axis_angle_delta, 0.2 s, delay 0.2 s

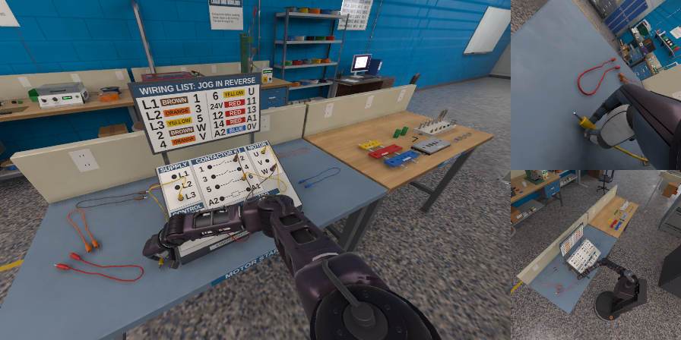R 573 -69 17, 16 -8 -98, 65 76 5, 2, tips 11 27 104, 14 46 105, 6 37 54, -8 33 49, -18 33 44. Base. Head -43 35. Camera 116 -62 608, 60 -56 -58, -69 -73 0

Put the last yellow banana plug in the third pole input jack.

position: -5.6 -1.2 5.1; rotation: -0.02 0.08 -1.00 11.3; gripper: 0.0; thumb: 0.4 1.9 -0.7; index: 0.4 -1.8 -0.8; middle: 0.0 0.1 -0.2; ring: 0.0 0.1 -0.1; little: 0.0 0.1 -0.1
base: 0.0 0.0 0.0
head: 0.2 0.1
